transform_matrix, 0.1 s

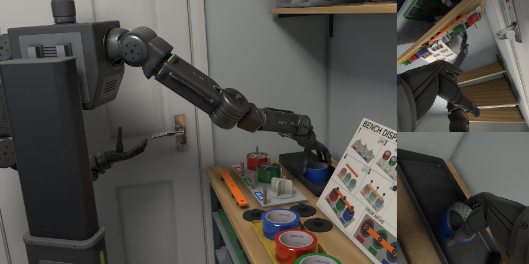R 425 -671 47, 0 0 -100, 78 -62 0, 80, tips 13 -6 105, 18 86 105, 3 87 105, -11 84 102, -23 81 89. L 252 -72 204, 28 -39 88, -1 91 41, 81, tips 13 10 103, 18 -89 104, 3 -90 105, -11 -90 102, -24 -88 86. Base. Camera -1088 -735 607, 92 29 -27, 28 -96 -7
right matrix: 0.620 0.785 -0.002 0.425 0.785 -0.620 -0.001 -0.671 -0.002 -0.001 -1.000 0.047; gripper: 0.080; thumb: 0.013 -0.006 0.105; index: 0.018 0.086 0.105; middle: 0.003 0.087 0.105; ring: -0.011 0.084 0.102; little: -0.023 0.081 0.089
left matrix: 0.960 -0.010 0.280 0.252 0.124 0.911 -0.394 -0.072 -0.251 0.412 0.876 0.204; gripper: 0.081; thumb: 0.013 0.010 0.103; index: 0.018 -0.089 0.104; middle: 0.003 -0.090 0.105; ring: -0.011 -0.090 0.102; little: -0.024 -0.088 0.086
base: 0.000 0.000 0.000

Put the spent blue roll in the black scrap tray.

right matrix: 0.620 0.785 -0.003 0.425 0.785 -0.620 -0.001 -0.671 -0.003 -0.002 -1.000 0.048; gripper: 0.079; thumb: 0.013 -0.007 0.105
left matrix: 0.960 -0.010 0.280 0.252 0.124 0.911 -0.393 -0.072 -0.252 0.412 0.876 0.204
